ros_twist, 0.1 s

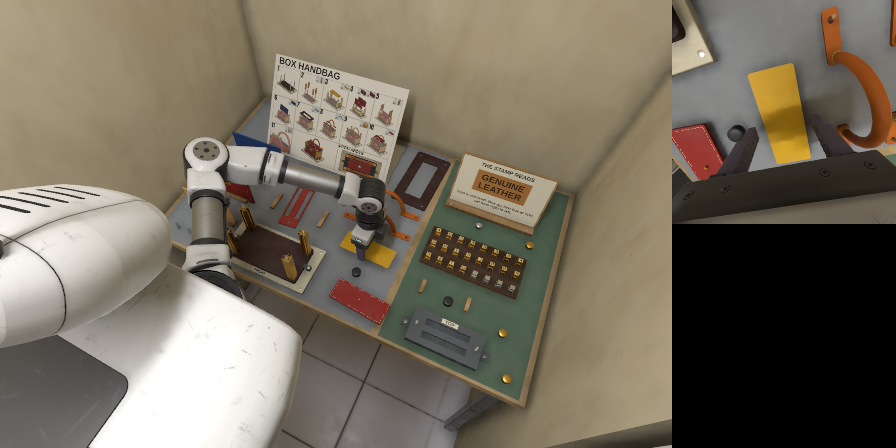R 664 -96 35, 0 0 -100, 100 -6 0, 74. Base. Camera 142 -304 1007, 47 27 -84, 44 -89 -4

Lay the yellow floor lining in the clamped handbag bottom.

twist: {linear: {x: 0.003, y: -0.007, z: -0.044}, angular: {x: 0.00, y: 0.00, z: 0.00}}
gripper: {position: 0.074}
cmd_vel: {linear: {x: 0.000, y: 0.000}, angular: {z: 0.00}}
